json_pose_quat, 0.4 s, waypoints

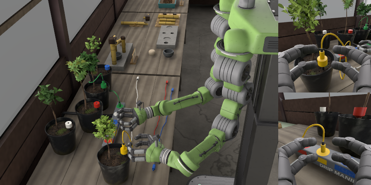R 585 77 905, 88 48 -6, 48 -88 4, 27, tips 19 -21 131, 18 22 131, -18 21 131, -18 -22 131. L 462 348 1019, 91 -41 -7, -42 -91 -7, 27, tips 18 22 131, 18 -22 130, -18 -21 131, -18 22 131. Base. Camera 237 1350 1969, 15 -81 -56, -99 -15 -4
{"right": {"position": [0.585, 0.077, 0.905], "rotation": [0.156, -0.700, -0.192, -0.669], "gripper": 0.027, "thumb": [0.019, -0.021, 0.131], "index": [0.018, 0.022, 0.131], "middle": [-0.018, 0.021, 0.131], "ring": [-0.018, -0.022, 0.131]}, "left": {"position": [0.462, 0.348, 1.019], "rotation": [0.119, 0.708, -0.180, 0.672], "gripper": 0.027, "thumb": [0.018, 0.022, 0.131], "index": [0.018, -0.022, 0.130], "middle": [-0.018, -0.021, 0.131], "ring": [-0.018, 0.022, 0.131]}, "base": [0.000, 0.000, 0.000]}

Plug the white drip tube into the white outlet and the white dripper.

{"right": {"position": [0.549, -0.019, 0.958], "rotation": [0.053, -0.728, -0.361, -0.580], "thumb": [0.019, -0.021, 0.130], "middle": [-0.018, 0.022, 0.131]}, "left": {"position": [0.453, 0.296, 1.046], "rotation": [0.076, 0.750, -0.358, 0.550], "index": [0.018, -0.022, 0.131]}}
